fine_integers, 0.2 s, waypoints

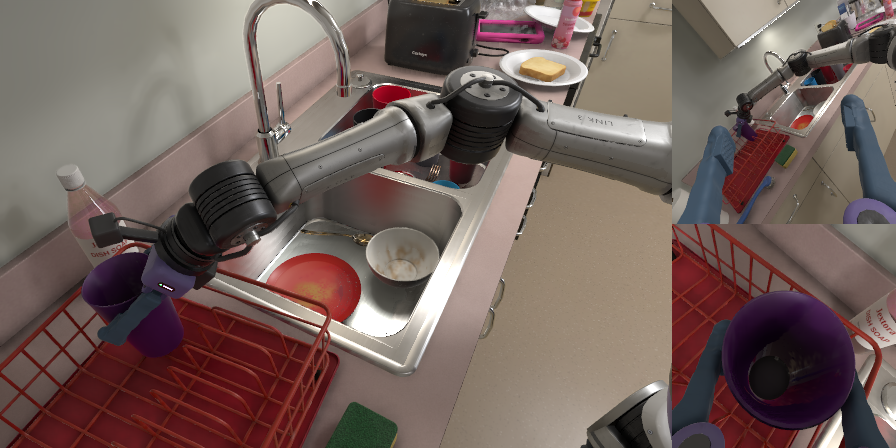R 749 -530 307, 68 -30 -66, -40 -91 0, 87. L 391 102 578, -11 -99 -10, -94 14 -31, 100. Camera 652 -119 732, -30 -66 -69, -89 45 -4
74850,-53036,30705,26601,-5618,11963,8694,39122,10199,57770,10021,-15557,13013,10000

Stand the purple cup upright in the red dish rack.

74748,-53093,29549,26620,-5671,11952,6160,39092,10202,57779,10019,-15558,13014,10000
